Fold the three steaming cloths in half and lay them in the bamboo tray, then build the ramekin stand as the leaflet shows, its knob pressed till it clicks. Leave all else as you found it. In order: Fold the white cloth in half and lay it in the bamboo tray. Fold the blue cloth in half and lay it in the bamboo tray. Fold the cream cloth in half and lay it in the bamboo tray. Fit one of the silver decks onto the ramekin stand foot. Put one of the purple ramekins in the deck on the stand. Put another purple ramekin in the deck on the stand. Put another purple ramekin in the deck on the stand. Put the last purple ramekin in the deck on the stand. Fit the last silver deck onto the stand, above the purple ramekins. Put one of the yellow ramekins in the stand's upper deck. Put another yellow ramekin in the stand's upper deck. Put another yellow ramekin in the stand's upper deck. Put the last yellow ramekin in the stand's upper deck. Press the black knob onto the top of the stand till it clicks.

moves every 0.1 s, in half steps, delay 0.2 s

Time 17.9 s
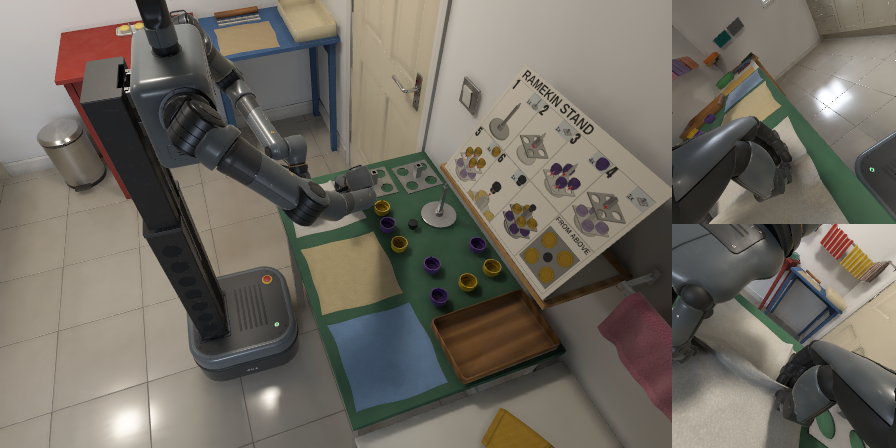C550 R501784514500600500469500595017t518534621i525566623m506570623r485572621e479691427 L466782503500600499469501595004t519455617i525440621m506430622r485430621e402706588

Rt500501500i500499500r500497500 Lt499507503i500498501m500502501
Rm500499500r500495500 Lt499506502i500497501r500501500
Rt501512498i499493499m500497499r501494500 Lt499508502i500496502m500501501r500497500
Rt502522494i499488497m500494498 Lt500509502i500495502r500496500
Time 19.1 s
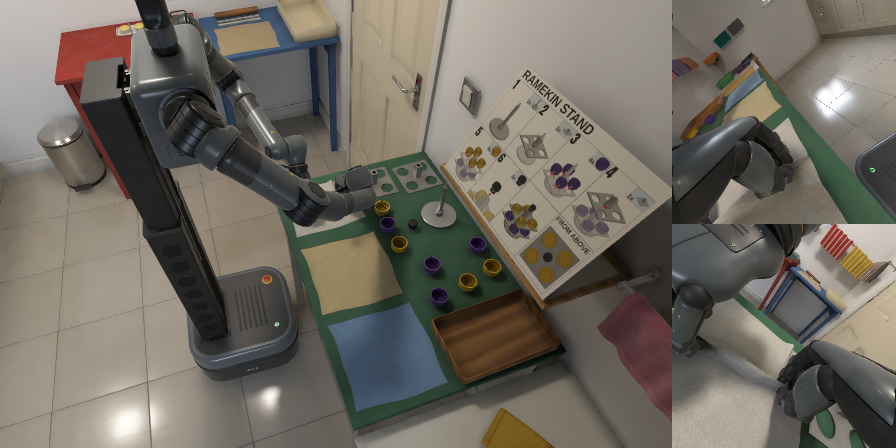C550 R501784514500600500469500595000t518546618i525559623m506560622r486561621e479691427 L466782503500600500469501595002t518457620i525442623m506435623r486439621e402706588

Rm500496499 Lt502484493i499513496r500502500
Rt502516493i499486495 Lt502483492i499514495m500504499r500502500
Ri499485495m500496499r500498500 Lt502482492i499515495m500505499r500503500
Rt502517492i499485494
Ri499484494m500495499 Lm500505498
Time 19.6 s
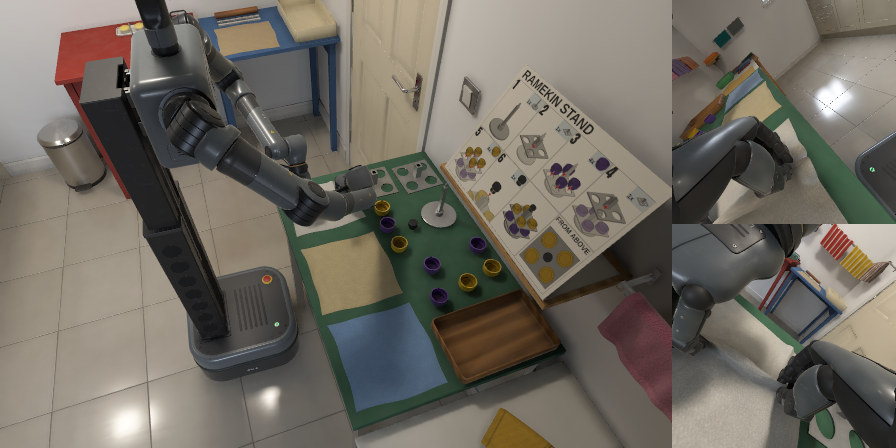C550 R501783514500600500469500595000t518546619i525558624m506558622r487557621e479691427 L466782503500600500469500595000t518455620i525442624m506441623r486442621e402706588

Rt503518491m500495498r500499500 Lt503481491i499516494m500505498r500502500
Ri499484494r500499500 Lt503480490
Ri499483493 Lm500505498
R500498500m500495498r500499500 L500500500i499517493
R500490500 L500494500
R502478499t503519491 L500482500r500501500
R500468500 L500470500t503480490
